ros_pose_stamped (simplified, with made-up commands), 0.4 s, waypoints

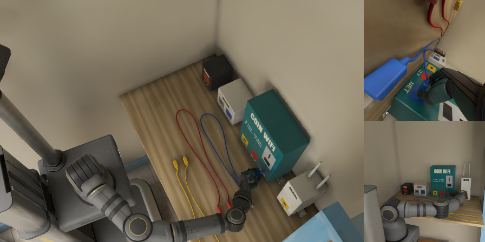R 626 -200 888, 94 9 -33, -10 100 0, 0, tips 14 38 102, 14 61 106, 5 38 53. Base. Camera 251 -518 2254, 13 41 -90, 93 -37 -4
pose: {position: {x: 0.6260, y: -0.2001, z: 0.8876}, orientation: {x: -0.039, y: 0.815, z: 0.027, w: 0.577}}
gripper: {position: 0.0000}
thumb: {thumb_x: 0.0141, thumb_y: 0.0380, thumb_z: 0.1023}
index: {index_x: 0.0139, index_y: 0.0610, index_z: 0.1057}
middle: {middle_x: 0.0052, middle_y: 0.0382, middle_z: 0.0525}
base: {forward: 0.0000, left: 0.0000, turn_left: 0.000}

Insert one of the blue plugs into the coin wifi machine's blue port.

pose: {position: {x: 0.6331, y: -0.1999, z: 0.8872}, orientation: {x: -0.039, y: 0.815, z: 0.027, w: 0.577}}
thumb: {thumb_x: 0.0156, thumb_y: 0.0503, thumb_z: 0.0967}
index: {index_x: 0.0151, index_y: 0.0464, index_z: 0.1024}
middle: {middle_x: 0.0052, middle_y: 0.0382, middle_z: 0.0524}
base: {forward: 0.0001, left: 0.0000, turn_left: 0.000}
